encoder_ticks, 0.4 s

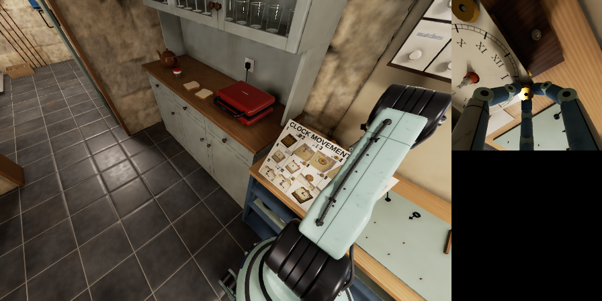R joints 87 54 67 9 59 68, 15 -639 910, 0 1 -100, -94 -35 0, 18, tips 0 -17 146, 14 9 145, -15 8 146. Torso joints 281. Base. Camera 32 159 1529, 51 -42 -75, -64 -77 0
3038,2665,2814,2150,2715,2817,18,0,-17,146,14,9,145,-15,8,146,281,0,0,2048

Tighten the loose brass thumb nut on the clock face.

3037,2663,2816,2149,2717,3413,3,0,-4,139,-3,0,136,1,-5,135,281,0,0,2048
